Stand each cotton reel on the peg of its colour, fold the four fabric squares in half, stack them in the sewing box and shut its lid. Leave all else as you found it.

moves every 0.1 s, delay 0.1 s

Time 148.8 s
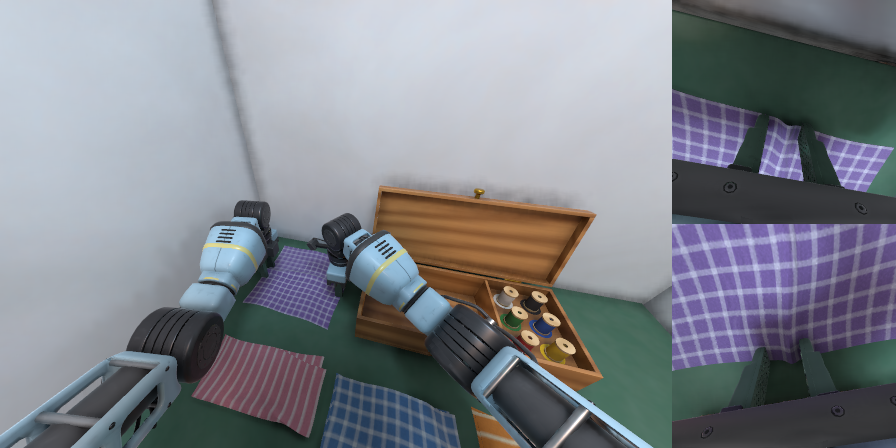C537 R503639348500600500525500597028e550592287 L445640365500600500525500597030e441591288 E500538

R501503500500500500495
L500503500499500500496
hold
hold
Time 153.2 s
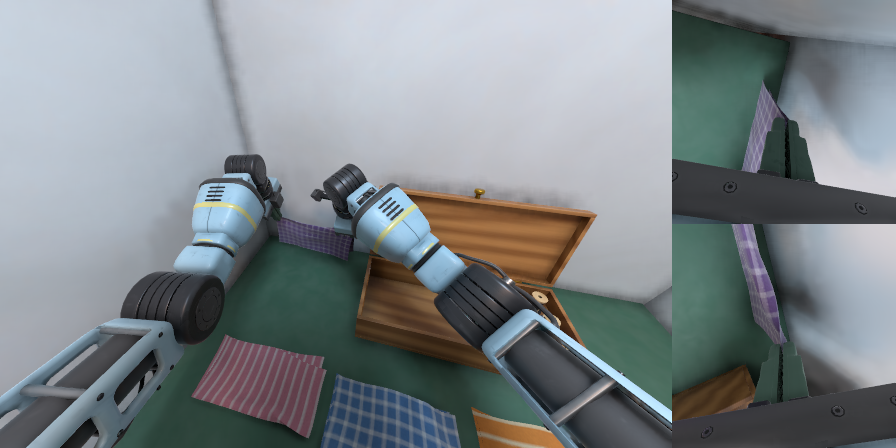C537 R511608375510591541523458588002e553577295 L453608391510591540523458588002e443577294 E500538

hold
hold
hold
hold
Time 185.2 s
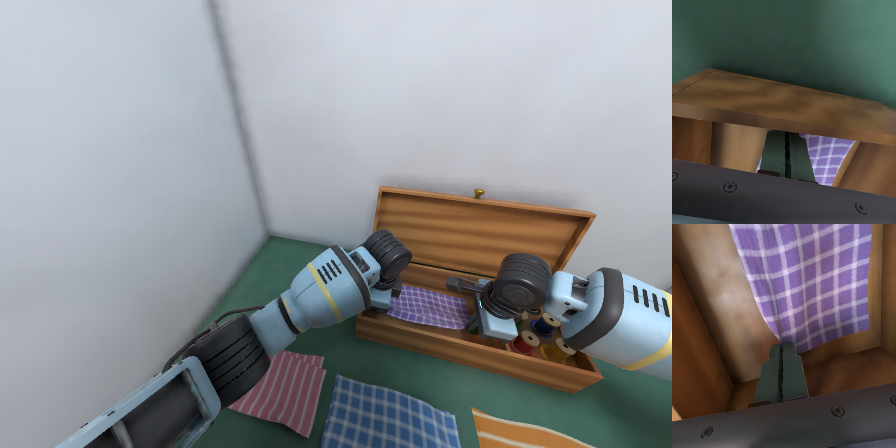C537 R581634316503599512525488596002e633575255 L525634332503599512525488596002e460593283 E500538

hold
R500502500 L501502503
R500503500 L502503506
R500504500 L502503507
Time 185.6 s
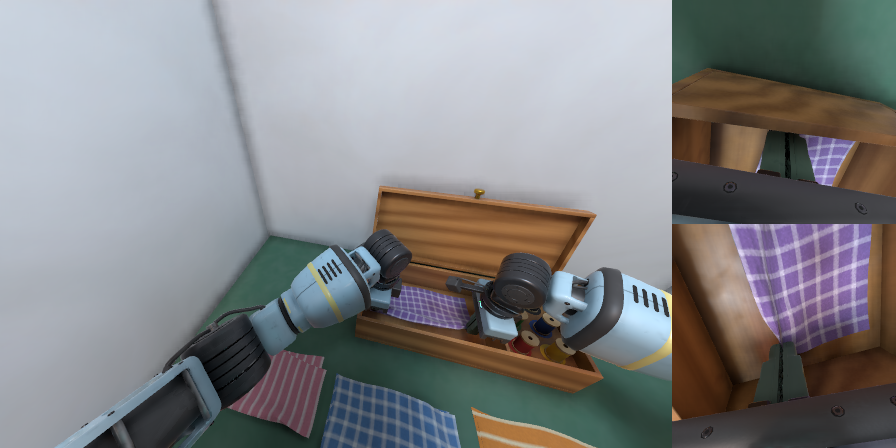C537 R581634316503599512525488596002e633575255 L525635332503599512525488596002e461592283 E500538

R500503500 L502504507
R500502500
hold
hold
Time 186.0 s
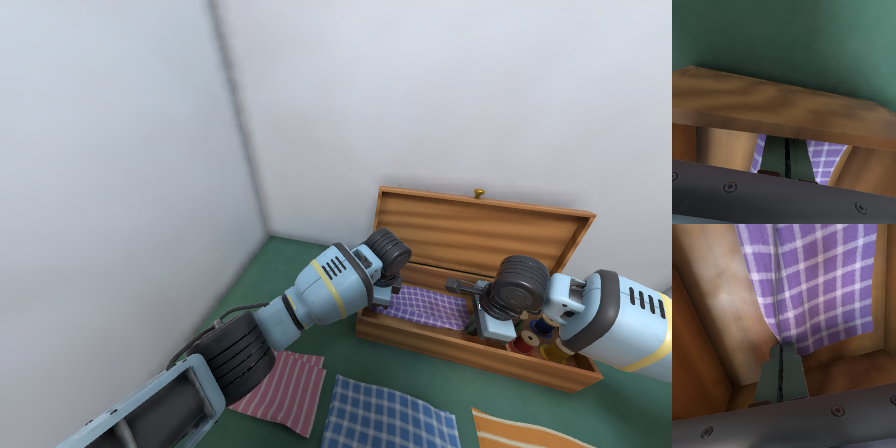C537 R581635316502599512525488596002e633575255 L526636335503599512525488596002e463591284 E500538

hold
R500500500500500500522 L500501500500500500522
hold
hold
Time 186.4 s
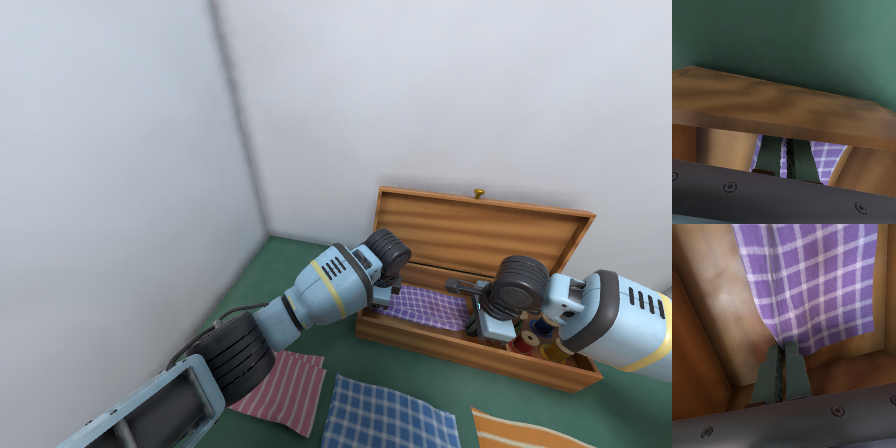C537 R581635316502599512525488596020e633575255 L526636335503599512525488596022e462591284 E500538

hold
hold
hold
L500501500498500501500
L500502500496500501500
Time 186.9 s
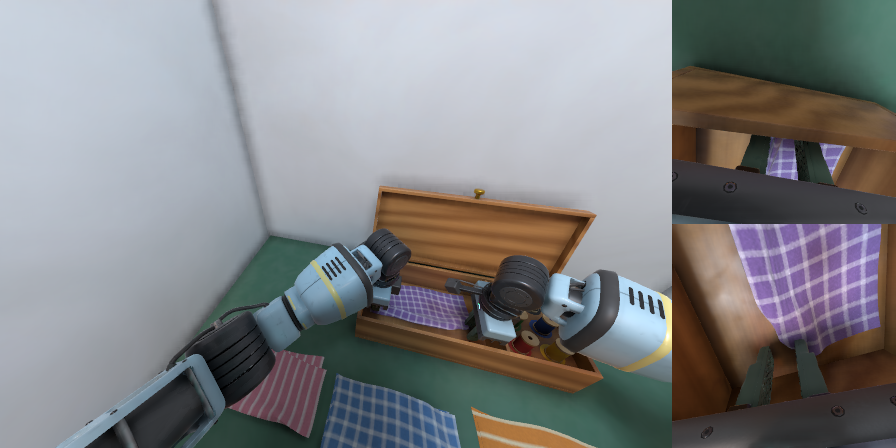C537 R581635316502599512525488596024e633575255 L526636335503599511525489596024e463591284 E500538

L500502500495500501500
L500502500495500502500
L500502500495500502500
hold
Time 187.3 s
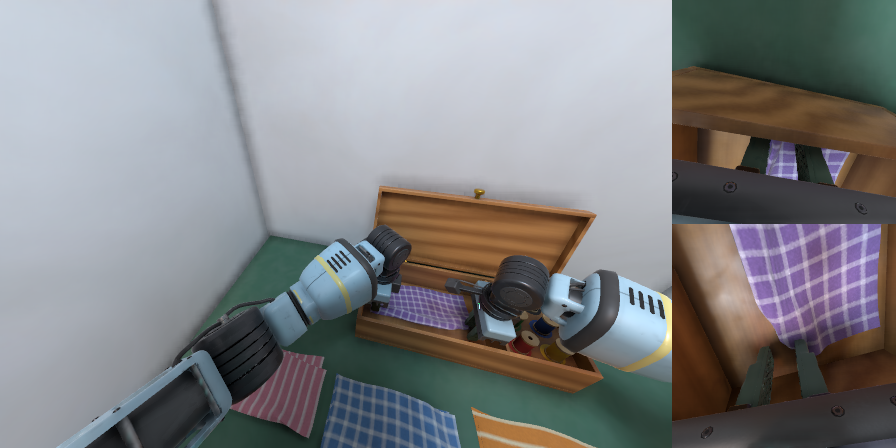C537 R581635316503599512525488596024e633575255 L526637335500600503525497597024e467588284 E500538

L500501500499500500500
L500500500
hold
hold
hold
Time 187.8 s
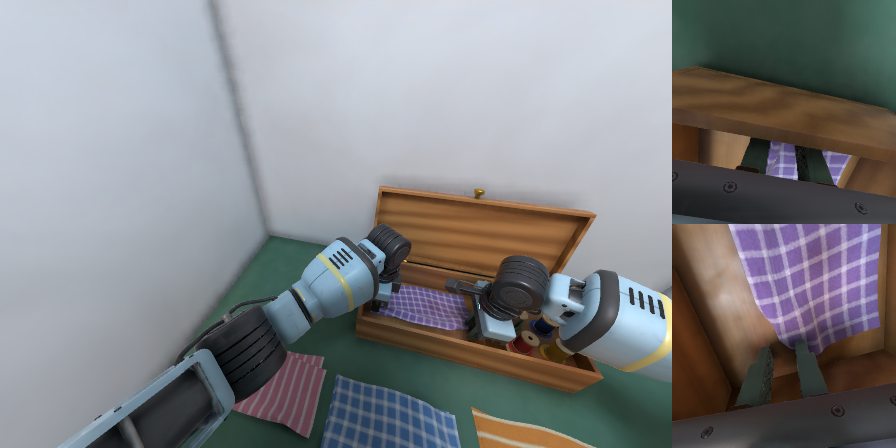C537 R581635316502599512525488596024e633575255 L526637335500600502525498597024e467587284 E500538

L500503500
L500505500
hold
hold
hold
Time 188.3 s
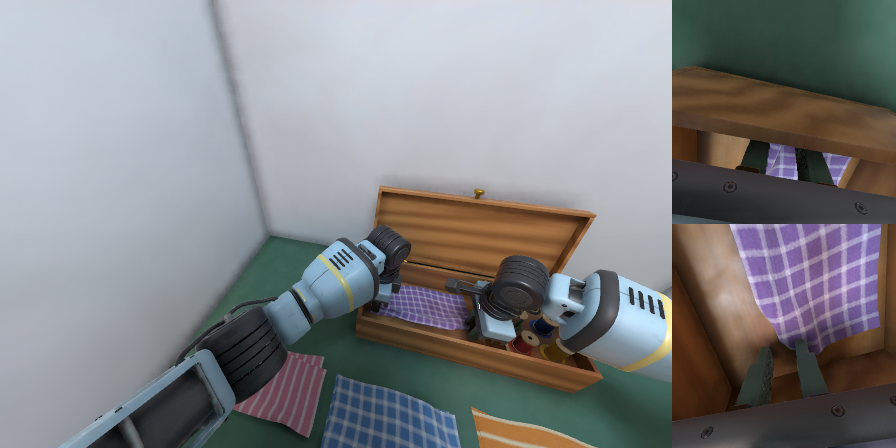C537 R581635316502599512525488596024e633575255 L526638335500600502525498597024e467587284 E500538

L500502500500500500528
hold
hold
hold
hold
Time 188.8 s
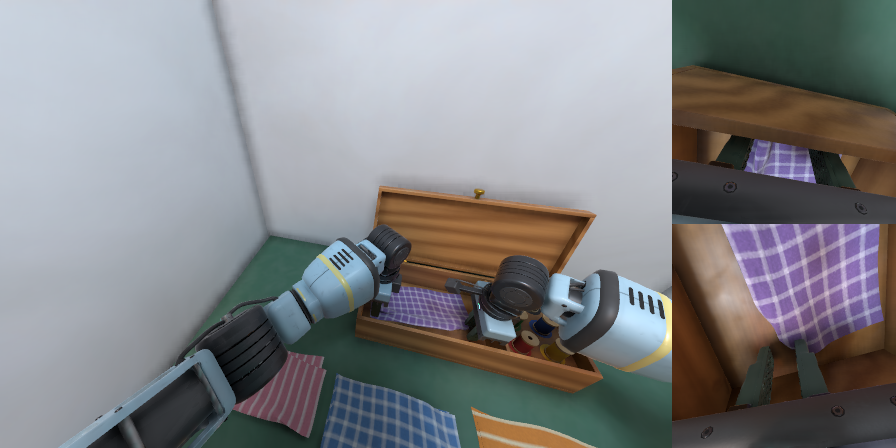C537 R581635316502599512525488596024e633575255 L526638335500600502525498597052e468587284 E500538

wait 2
R500492500 L499493500501500500500
R500482499501500499500 L499483500503500499500
R499474498503500499500 L499472500506500498500e486500506
R499471498504500499500e505486499 L499467499508500498500e485499507
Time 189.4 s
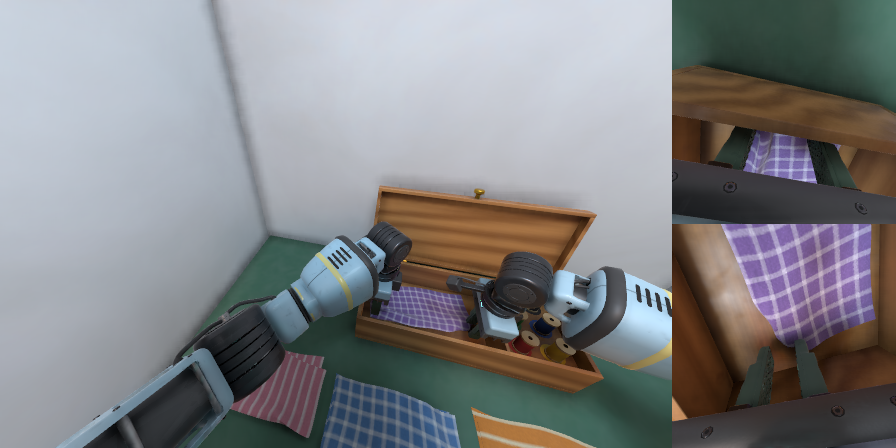C537 R581630316503599513525487596024e634573254 L526633335501600505525494597052e464587285 E500538

R499468499505500498500 L499465498509500498500
R500468498507500498500 L499466497509500497500
R500468498508500498500 L498466496510500497500
R500469499507500498500 L497468494510500498500
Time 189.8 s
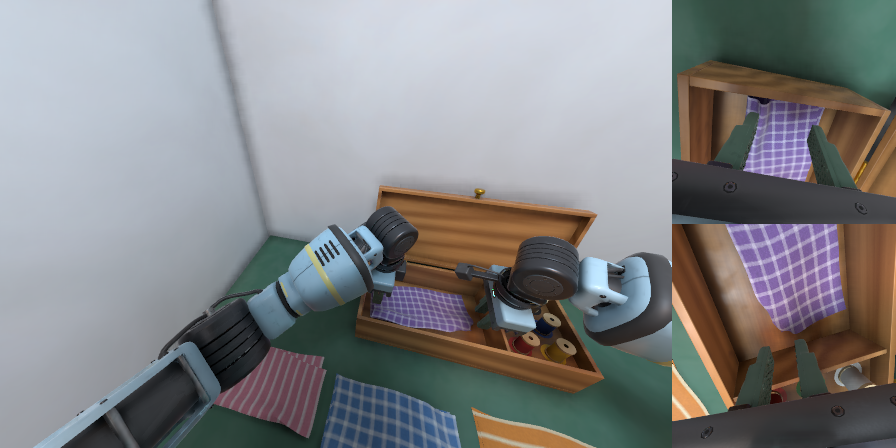C537 R580616315506597522524477594024e637567253 L525617333505598520524480595052e458587287 E500538

R499476500506500499500 L497475494507500498500
R499486499504500499500 L498484497504500499500
R500493500 L499493499502500500500
hold
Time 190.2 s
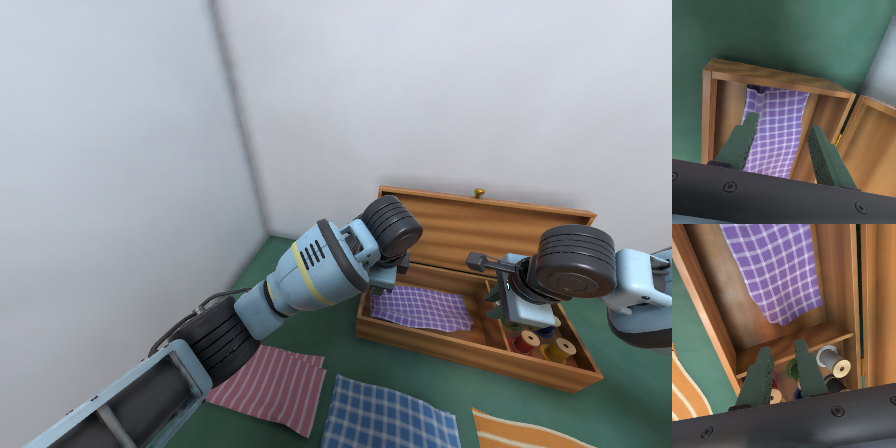C537 R580607314508595530524469592024e638565253 L524607332508595529524470592052e456587288 E500538

hold
hold
R500499500 L500499500
R500492501501500500500e498500499 L500491500501500500500e498490501
R500482501e496498497 L501481501e498478499
